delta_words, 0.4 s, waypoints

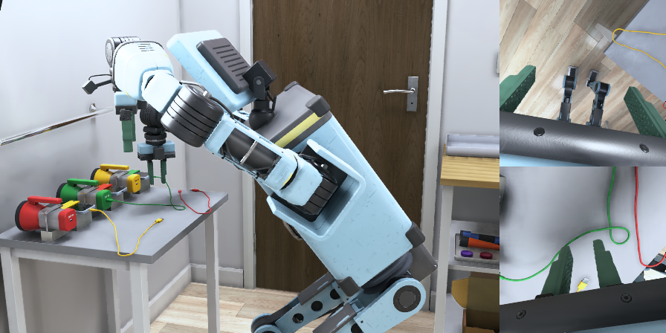R -301 526 1942, -1 100 1, 93 0 37, 27. L -286 299 1456, 0 100 0, -12 0 99, 110. Base. Camera 621, 0 24 97, 100 1 0

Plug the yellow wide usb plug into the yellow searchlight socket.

R right 12 down 23 near 105 cw 27 L right 0 B500500500
